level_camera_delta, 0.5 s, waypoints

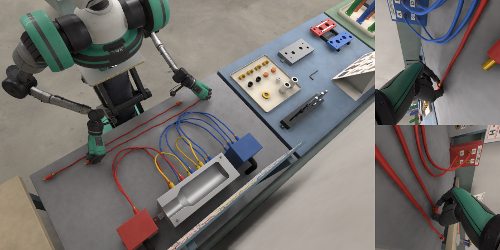R -336 1055 337, -53 74 -40, 60 0 -80, 3, tips 15 34 124, 16 61 126, 6 44 71, -10 40 64, -21 39 57. L 217 1055 738, 51 74 43, -65 1 76, 5, tips 15 -31 124, 16 -59 126, 6 -44 73, -10 -40 64, -22 -39 58. Base. Camera 1068, 9 89 46, 99 -10 0

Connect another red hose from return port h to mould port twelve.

R501473502504500502497t501508498i502491497m500500494r500500495l500501496 L498469501503501503495t502490498i502509497m500500494r500500494l501499496 B500500500
